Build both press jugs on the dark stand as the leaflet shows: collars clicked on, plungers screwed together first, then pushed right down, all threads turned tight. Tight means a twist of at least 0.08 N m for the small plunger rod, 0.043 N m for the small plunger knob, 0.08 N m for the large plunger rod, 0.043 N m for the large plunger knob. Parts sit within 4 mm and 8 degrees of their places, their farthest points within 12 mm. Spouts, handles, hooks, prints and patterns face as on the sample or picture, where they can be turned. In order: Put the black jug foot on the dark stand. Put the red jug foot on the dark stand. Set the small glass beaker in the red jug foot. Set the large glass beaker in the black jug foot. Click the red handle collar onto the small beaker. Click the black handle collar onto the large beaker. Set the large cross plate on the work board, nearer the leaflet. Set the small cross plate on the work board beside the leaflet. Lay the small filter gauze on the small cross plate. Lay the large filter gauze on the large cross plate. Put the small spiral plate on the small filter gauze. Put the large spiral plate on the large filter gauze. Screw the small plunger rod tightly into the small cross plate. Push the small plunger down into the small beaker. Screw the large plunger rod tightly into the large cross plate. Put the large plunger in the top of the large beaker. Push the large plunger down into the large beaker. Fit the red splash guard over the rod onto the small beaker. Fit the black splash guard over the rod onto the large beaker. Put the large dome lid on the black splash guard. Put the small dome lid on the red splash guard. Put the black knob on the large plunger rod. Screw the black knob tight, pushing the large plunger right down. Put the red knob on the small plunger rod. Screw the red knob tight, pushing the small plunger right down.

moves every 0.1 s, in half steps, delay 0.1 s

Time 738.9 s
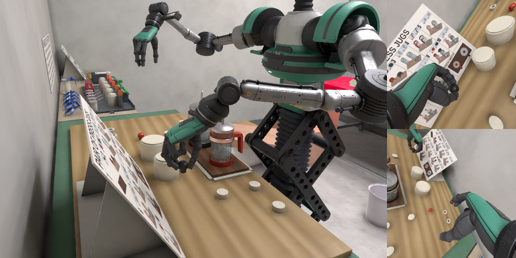C521 R456537533499600499454499411083t515497624i524596625m506596625r490540566l478539560e517526609 L494585406501600500599499487019t515473624i524438625m507439625r490457555l478458551e601538399

Ri500501500m500501500 L498496501
R507504496499500496500t500494500i500507500m500507500 L501486507
R514514488495500488500t500491499m500510500 L503472516500504500500
R525528479489500478500i500506499m500508500 L505450527500506500500
R532540470486500470500 L508430538500508500500
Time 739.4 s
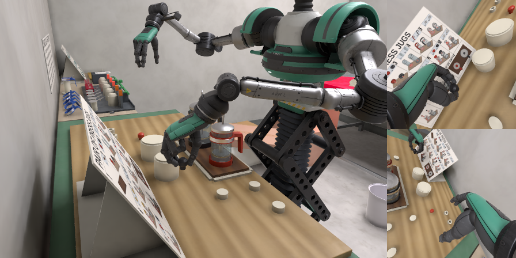C521 R458538531503600498454499411095t515492624i524602625m506602625r490540566l478539560e517527609 L494582407501600500599499486019t515473624i524438625m507439625r490457555l478458551e601537399

R542554463479500463500 L510416546500510500500
R551564455476500455500 L510410552500512500500
R554570452476500452500 L509408555500514500500t501488497i499505499m499507498
R554570452475500451500 L511410556500512500500t501487497i499506499
R555572451475500451500 L511422566502512499500t501486496m499508497
